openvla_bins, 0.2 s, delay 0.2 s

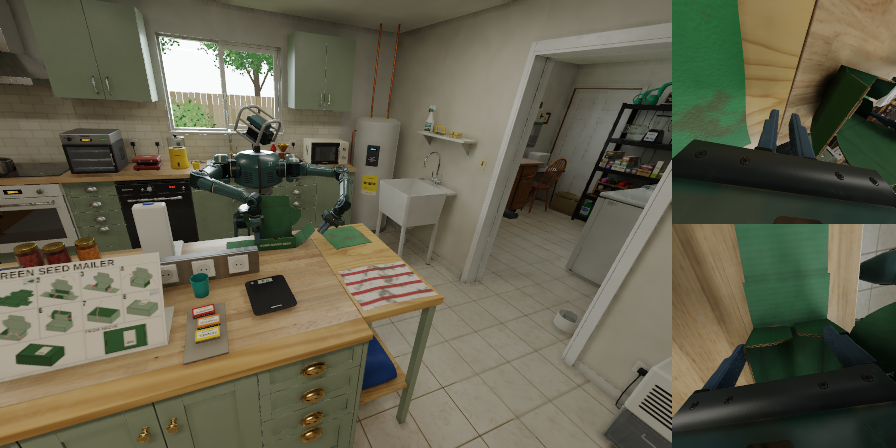R -426 62 1481, -11 86 50, -40 -50 77, 106. L -88 40 1620, -65 72 26, -71 -45 -54, 16. Base. Camera 770, 6 -91 -42

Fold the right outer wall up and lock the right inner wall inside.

128 128 128 128 128 128 243 105 119 120 138 115 147 83 128 128 128
